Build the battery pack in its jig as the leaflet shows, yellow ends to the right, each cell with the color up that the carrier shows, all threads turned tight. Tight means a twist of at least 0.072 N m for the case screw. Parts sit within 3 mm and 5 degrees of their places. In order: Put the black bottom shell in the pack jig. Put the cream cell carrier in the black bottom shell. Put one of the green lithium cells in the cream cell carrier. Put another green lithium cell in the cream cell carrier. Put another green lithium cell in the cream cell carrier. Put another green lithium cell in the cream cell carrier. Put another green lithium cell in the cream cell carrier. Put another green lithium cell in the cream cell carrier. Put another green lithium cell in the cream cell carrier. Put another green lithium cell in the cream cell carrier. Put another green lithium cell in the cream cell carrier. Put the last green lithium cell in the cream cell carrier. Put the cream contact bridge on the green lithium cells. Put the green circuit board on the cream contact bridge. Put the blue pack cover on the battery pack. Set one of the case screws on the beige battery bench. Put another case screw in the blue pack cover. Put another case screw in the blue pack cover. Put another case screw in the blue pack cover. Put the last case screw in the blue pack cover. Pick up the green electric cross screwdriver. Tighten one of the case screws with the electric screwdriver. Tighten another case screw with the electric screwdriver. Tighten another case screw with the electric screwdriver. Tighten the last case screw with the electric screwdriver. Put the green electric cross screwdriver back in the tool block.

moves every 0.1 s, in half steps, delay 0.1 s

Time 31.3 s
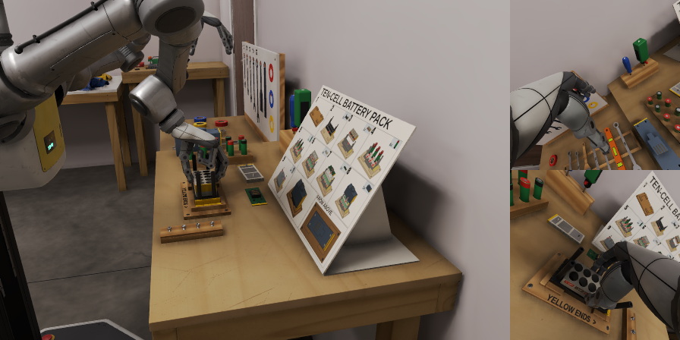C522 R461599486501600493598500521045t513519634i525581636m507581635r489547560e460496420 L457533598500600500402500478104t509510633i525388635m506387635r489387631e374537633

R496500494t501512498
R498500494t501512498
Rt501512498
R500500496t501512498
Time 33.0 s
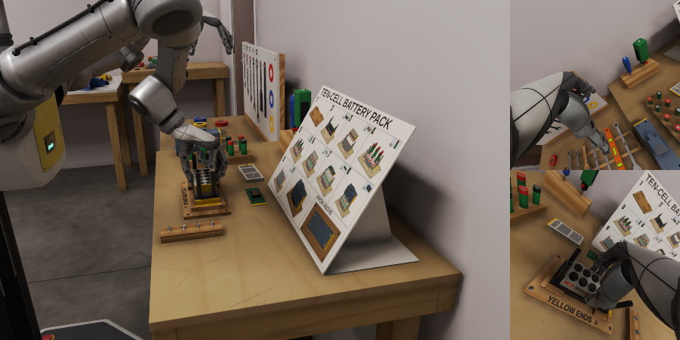C522 R462598486500600501598500520045t513519634i525580636m507581635r489547560e460497416 L457533598500600500402500478104t509510633i525388635m506387635r489387631e374537633

R500502500t501513498
R498502502t501513498
R496500500t501513498
R496500498t501513498
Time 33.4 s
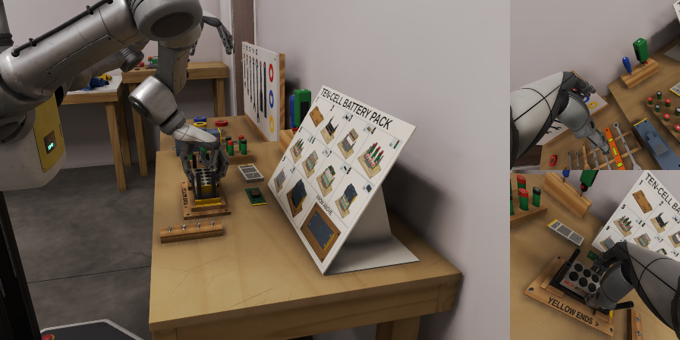C522 R462599486500600501598500520045t513519634i525580636m507581635r489547560e461497414 L457534598500600499402500478104t509510633i525388635m506387635r489387631e374537633

R496500496t501513498
R496500496t501513498
R496500496t501513498
R496500496t501513498
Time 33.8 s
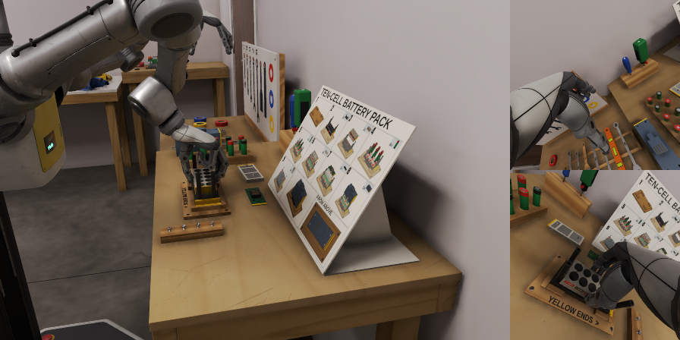C522 R461599486500600501598500520045t513519634i525580636m507581635r489547560e461497414 L457533598500600500402500478104t509510633i525388635m506387635r489387631e374537633

Rt501513498
R498500494t501513498
R500500494t501512498
R500500496t501512498
